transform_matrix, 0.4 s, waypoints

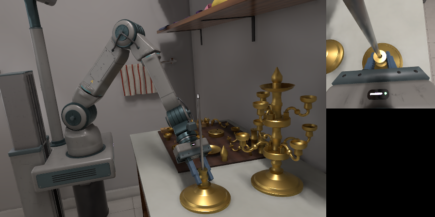R 444 -392 72, 13 -67 -73, -99 -17 -2, 31. Base. Camera 206 -1084 479, 18 96 -23, 97 -21 -10
matrix: 0.110 -0.985 0.132 0.444 -0.726 -0.171 -0.666 -0.392 0.679 -0.022 -0.734 0.072; gripper: 0.031
base: 0.000 0.000 0.000

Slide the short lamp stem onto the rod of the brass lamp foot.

matrix: 0.105 -0.987 0.124 0.422 -0.727 -0.161 -0.667 -0.396 0.678 -0.020 -0.734 0.071; gripper: 0.000
base: 0.000 0.000 0.001
